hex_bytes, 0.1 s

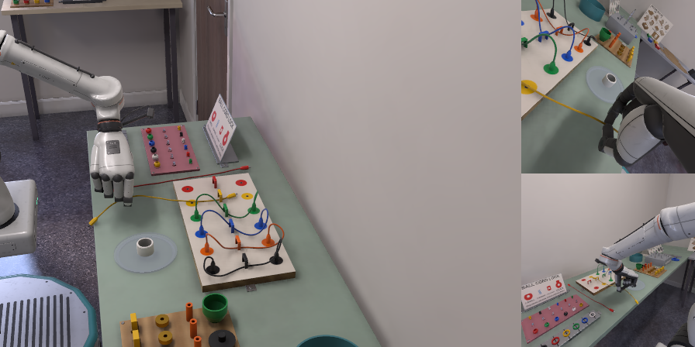R -328 951 1349, 0 100 0, 25 0 -97, 0, tips 25 58 155, 27 75 156, 9 63 90, -14 59 80, -31 59 73. Base. Camera 1002, 2 53 85, 100 -4 0

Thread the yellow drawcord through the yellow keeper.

8C37EE8067FF802825FFF800800800800800800800800800800800800800800800800800800
